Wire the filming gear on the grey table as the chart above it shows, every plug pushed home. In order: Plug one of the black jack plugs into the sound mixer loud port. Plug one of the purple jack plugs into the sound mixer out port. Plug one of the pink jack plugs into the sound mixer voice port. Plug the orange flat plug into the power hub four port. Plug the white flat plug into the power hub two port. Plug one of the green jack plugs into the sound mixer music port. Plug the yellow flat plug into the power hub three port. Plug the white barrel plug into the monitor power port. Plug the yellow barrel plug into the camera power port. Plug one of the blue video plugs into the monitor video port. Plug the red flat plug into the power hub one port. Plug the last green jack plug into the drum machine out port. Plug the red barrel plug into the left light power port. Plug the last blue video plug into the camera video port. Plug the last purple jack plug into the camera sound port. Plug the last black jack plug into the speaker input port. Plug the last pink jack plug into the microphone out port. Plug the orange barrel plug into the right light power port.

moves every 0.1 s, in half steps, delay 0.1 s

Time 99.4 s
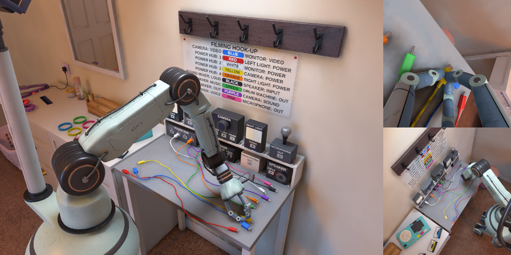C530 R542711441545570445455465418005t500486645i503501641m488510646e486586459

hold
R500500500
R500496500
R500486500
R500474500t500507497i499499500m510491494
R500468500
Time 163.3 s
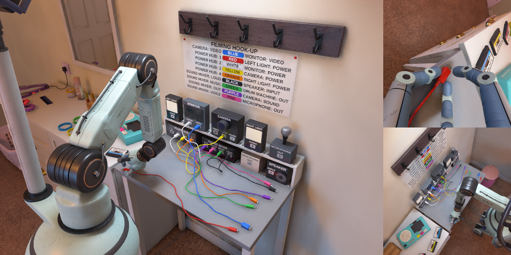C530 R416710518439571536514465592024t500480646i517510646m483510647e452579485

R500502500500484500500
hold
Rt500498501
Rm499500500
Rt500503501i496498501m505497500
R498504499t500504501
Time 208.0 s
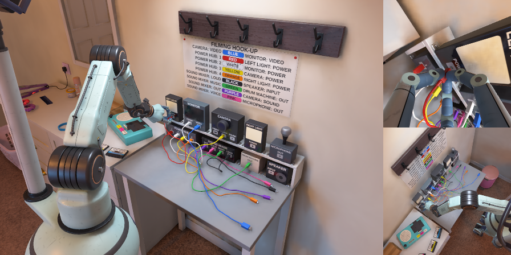C530 R462678580551558564585457470006t500487646i506503643m488507647e427573488

Rt500507497i496498498m509492495
R504500505t500508496i496498498m511492494
Rt500509496i496497497m512491493
Rt500510495i496498497m513491492
hold
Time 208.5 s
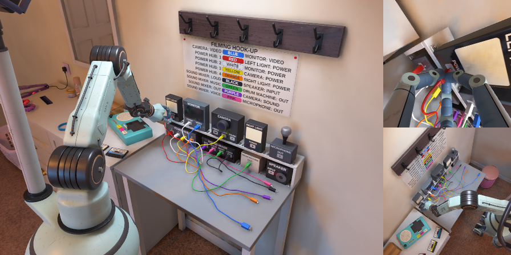C530 R463678581551558564585457470004t500487646i503502642m487506646e427573488

Rt500512494i494496496m516490490
R503498502t500515492i491494494m519488488
R505498504t500516491i490494493m520487487
R507500508
R508500509
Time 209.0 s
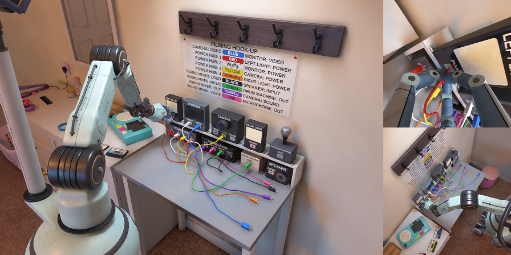C530 R463678581551558564585457470002t500488645i501501641m489506646e427573488

R510502510i492495494
R510502513
R510502513
R509502512
hold
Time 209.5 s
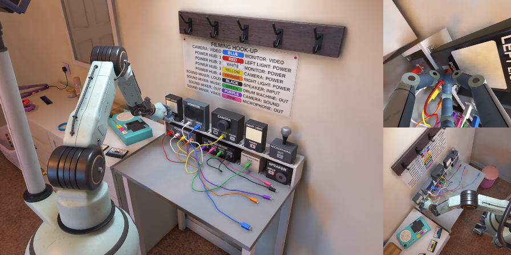C530 R464678582551558564585458470001t500488645i501500640m489506646e428573489

R508502509
hold
hold
R505502504t500511494i495497496m514491491
R500502500t500503498i498499499m504497498
R500502500t500499500i501501500m499501500
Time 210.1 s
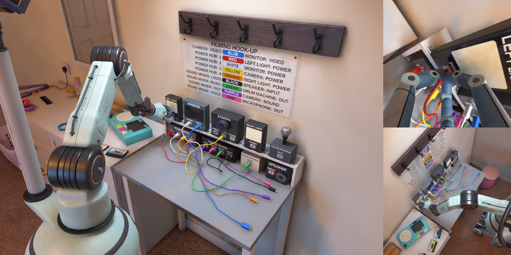C530 R464678582551558564585458470002t500487645i501500640m488506646e428573489

Rt500497500i503502500m497501500
R500500500t500495500i507504501m495502500
R498498496t500492500i512507504m493504500
R488494486t500492501i513507505
R478488473t500497501i510506505m497503501
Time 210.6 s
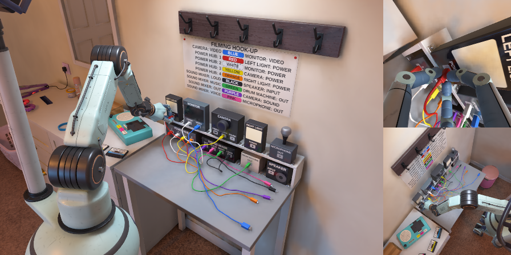C530 R464677581551558564585457470018t500480646i509505642m483509646e428573488

R468482460i507504503
R465480447500504500500
R484490432499512502500i502502501
R511502420499520502500
R532512416499528502500i501501500
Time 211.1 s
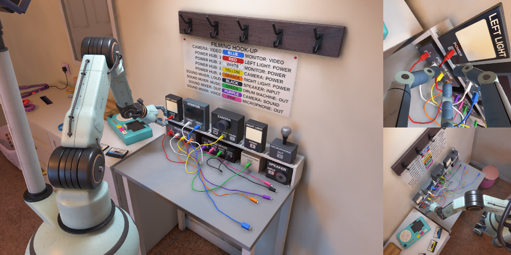C530 R458674566555558561584458465027t500478647i518511646m481511647e424565483

R545518413498532503500
R550522413496534502500
R552522414497534500500
R552522414499534502500
R552520414499534502500
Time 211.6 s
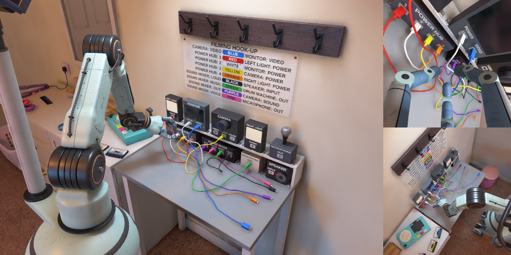C530 R471679542569560542571459443028t500478647i519511646m481511647e426562480

R552520414499534502500
R552520414499534502500
R551520415499534502500
R551520415499534502500
R552520414500532503500
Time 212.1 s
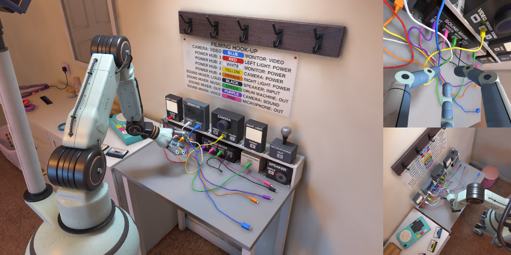C530 R484684520576561520552460425028t500478647i519511646m481511647e433563480

R552520414500532503500
R552520414499534502500
R552520414499534502500
R552520414500534503500
R551520415500532503500
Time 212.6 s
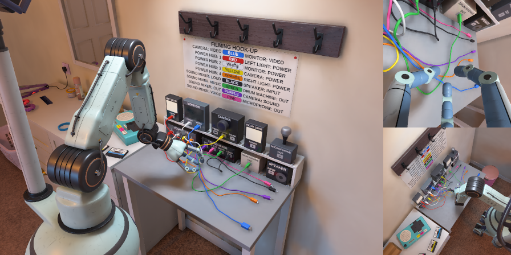C530 R500690493577563494525461411028t500478647i519511646m481511647e444566478

R551520415499532502500
R550518417500532503500
R551518418502532501500
R550518417502530501500
R548518418500530503500
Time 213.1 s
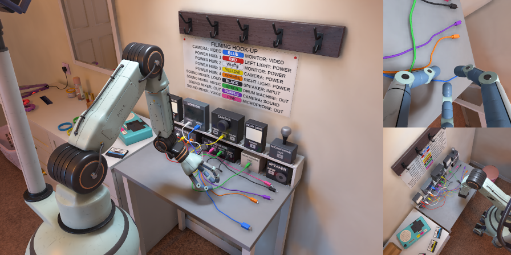C530 R514696469571565472498462407028t500478647i519511646m481511647e459569473

R549518421500530503500
R549518421500530500500
R546518424500530500500
R540514435502524501500
R531512448502518501500
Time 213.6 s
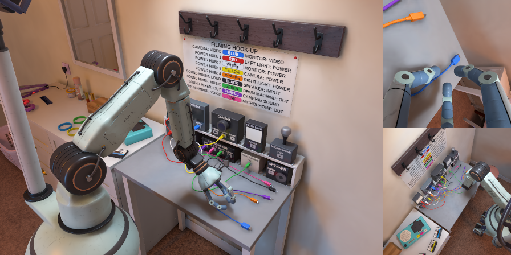C530 R525700449560566455475463411028t500478647i519511646m481511647e473574464

R517506472500510500500
R505500494
hold
hold
R519510482500496500500
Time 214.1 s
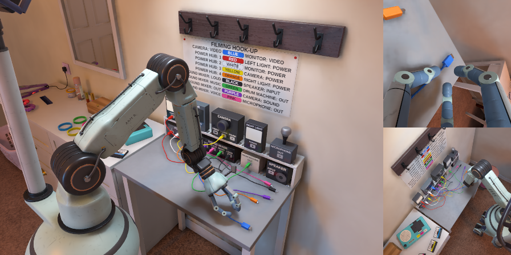C530 R529702442556567451468463413028t500478647i519511646m481511647e478575461

R537518463500492500500
R540524458500492500500
R534524466500492500500
R520526480
R508524493
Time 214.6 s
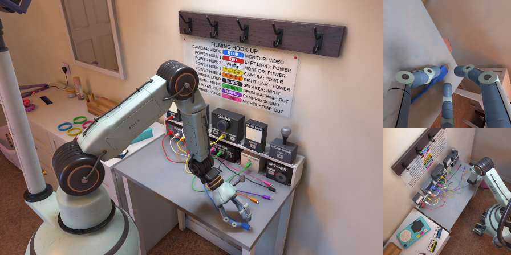C530 R538707433558567454473463411028t500478647i519511646m481511647e485579455

R501514498
hold
hold
R500506500t500505500i496497500m505497500
R502510501i492495500
R500508500t500504500i496498500m505497499
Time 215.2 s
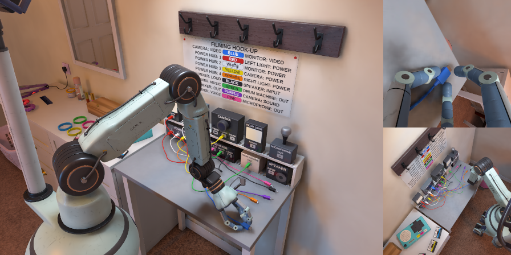C530 R539710433559567454473463411028t500478647i519511646m481511647e487583455

Rt500499500i496498500m500499499
Rt500502499i497498498m505496497
Rt500507497i490494495m512491494
Rt500513494i484491490m518488490
Rt500514494i485492491m518487489
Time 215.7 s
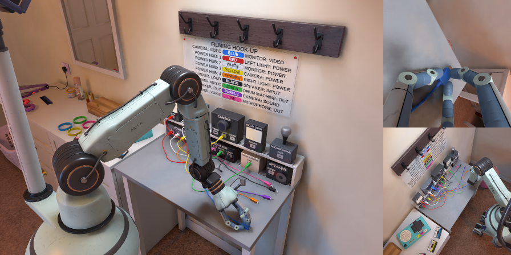C530 R539710433559567454473463411016t500484646i512507646m485510646e487583455

R500498500i491495494m515485490
R500492500t500513494i495497497
R500482500t500511494i499499499m512485491
R500472500t500509496i502501502m510487493
R500468500m509486493
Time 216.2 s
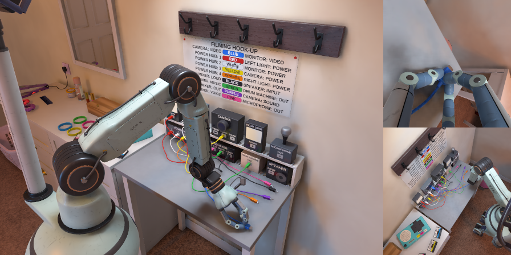C530 R539709433559567454473463411006t500485646i502501640m488511646e487582455

R498472499i502501502
R500484500t500510495
R500494500i500500499m509486493
Ri498499498m508486493
Rt500507497i502501501m504489496
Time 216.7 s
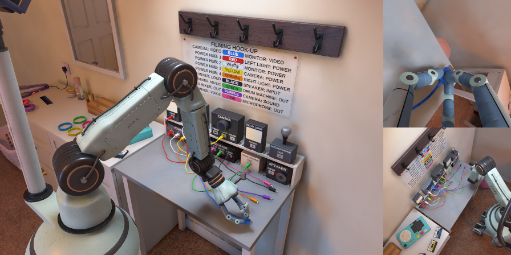C530 R539703433559567454473463411008t500485646i504502641m488511646e484576453

R499500504498498499500t500508496i501501501m505488495
R494494521498490499500t500509495i500500501m507486494
R485486542500482500500i498499499
R478480561501472498500m509487494
R473476573501466498500
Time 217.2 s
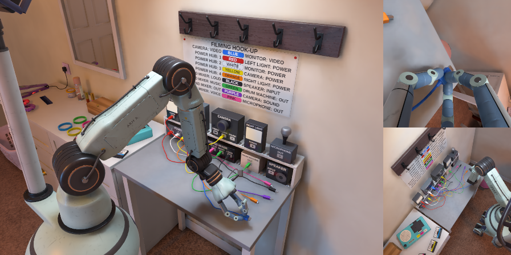C530 R538702436561566457477462410008t500484646i504502642m486510646e482575455

R474474579501464498500m510487493
R474474579501464498500
R473474578501464498500
R474474579501462498500
R474474579500462500500
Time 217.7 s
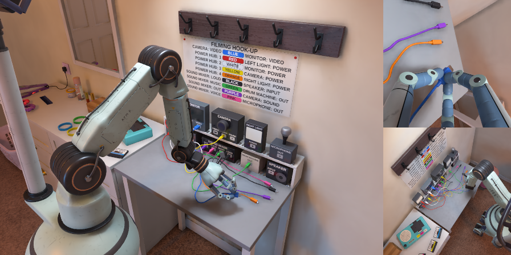C530 R530694460573565482510463408007t500484646i502501641m486510647e471568461

R474474579500464500500t500512495i497498498m512485491
R474474579503464500500t500511495i498499499m511486492
R475474577503464500500
R475474577503462500500t500513494i498499498m513484490
R477474578503462500500t500514492i495497496m516483488
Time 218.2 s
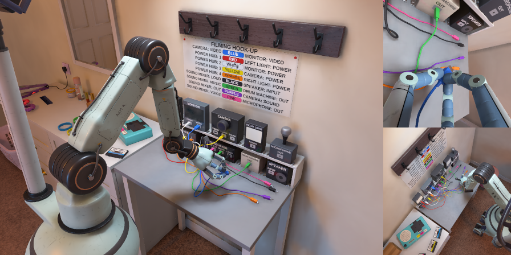C530 R524688480576565506538464415006t500485646i501501640m486510647e463562463

R477474578501464498500t500516491i493496495m518481486
R475474577501464498500t500518490i493496495m521480484
R475474577503462500500t500517491i495497496m519481485
R475474577502462501500t500519489i494496495m521480483
R477474578502464501500t500521488i492495494m523479481
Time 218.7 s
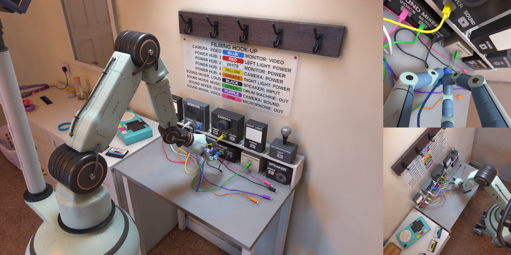C530 R516680505568564535567464435006t500485646i499499638m486509646e457557462

R479474580503464500500
R481478579503464500500m523478481
R487484576502468501500
R502502562502478501500i494496496
R519518548502490501500
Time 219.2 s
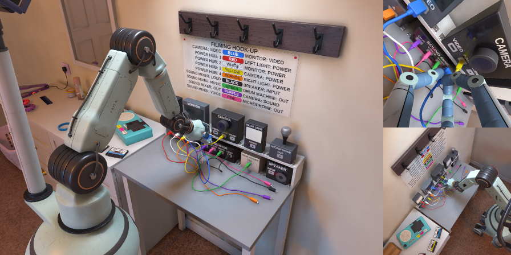C530 R510674525555563555583465457006t500485646i498499637m486509646e454555462

R523522533502496501500t500519489i497498498m521480483
R518518522t500515492i502501502m516482488
R510510510
Rm516481487
Ri500500501
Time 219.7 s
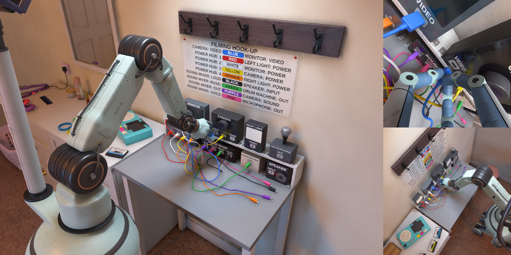C530 R514678536550563559587466464006t500485646i499499638m486509647e458561466

hold
R500502500
hold
R502500501501498498500
R502496504501496496500
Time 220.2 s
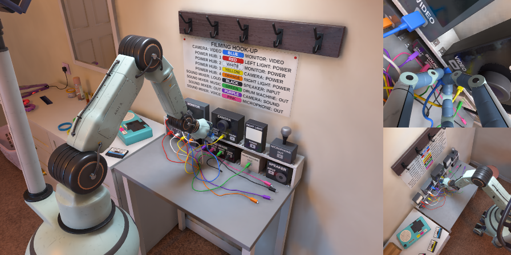C530 R514678536550563559587466464005t500485646i500500639m486509647e458562466

R504496505502494494500m515482488
R506496505502494494500
R506502502
R506504502
R505504504
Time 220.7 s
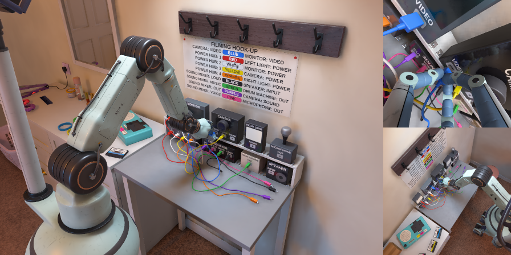C530 R515677537550561562587463467005t500485646i500500639m486509647e460562466

R503502502
R505500504i500500501
R505498506
R504500508t500517491i498499499m518480486
R505500509t500519489i495497496m520479484
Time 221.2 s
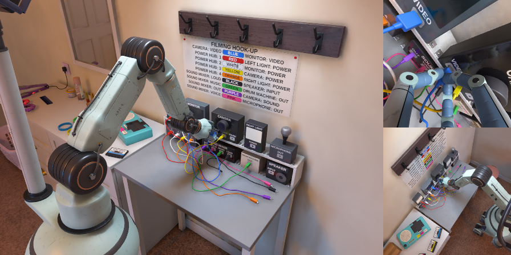C530 R516678537550560562587463467005t500485646i500500639m486509647e460563466

R508500509t500520488i493496494m522478482
R508500509
R508502509m523479481
Rt500521487m524478480
Rt500522487
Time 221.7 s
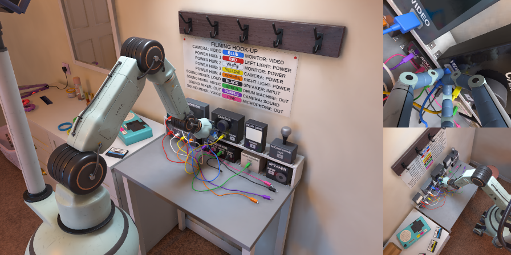C530 R516678538550561562587463467006t500485645i499499638m486509646e460563467

R507502508501500498500t500521488
hold
hold
R507500508
hold
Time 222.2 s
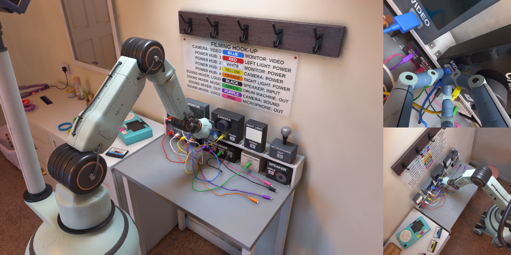C530 R516678538550561562587462467006t500485645i499499638m486509646e460563467

R507500511
R510500513i495497497
R512500514
R510502513
R510502513
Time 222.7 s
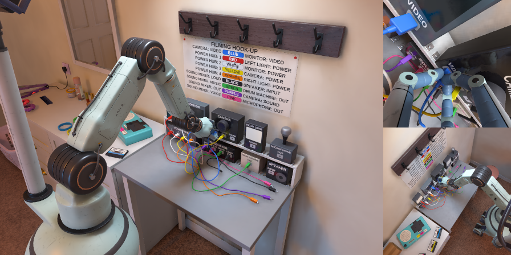C530 R517677539550561562587462467006t500485645i499499638m486508646e460564467

hold
R503502502500500500500t499522487i496498498
R500502503
hold
hold
